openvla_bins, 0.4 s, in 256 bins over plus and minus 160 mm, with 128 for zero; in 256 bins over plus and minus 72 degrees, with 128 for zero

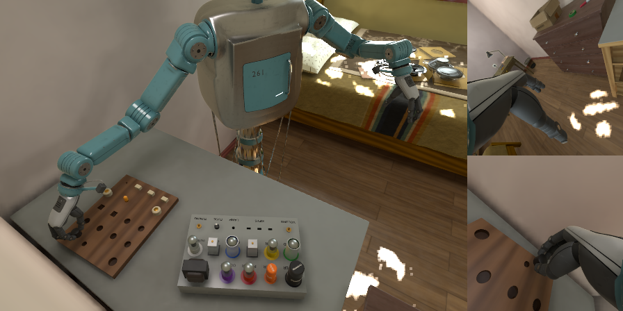R -490 235 827, 2 72 69, -54 59 -60, 17, tips 15 31 124, 24 63 125, 6 63 125. L 631 -168 1024, 3 72 70, -47 -61 64, 96, tips 15 12 123, 21 -106 124, 4 -106 125. Base. Camera 816, -3 -72 -70

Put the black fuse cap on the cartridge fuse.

192 123 111 127 97 98 5 127 125 129 128 130 128 128 128 128 128 128 128 128 128 128 255 128 128 128 128 128 128 128 128 128 128 128 128
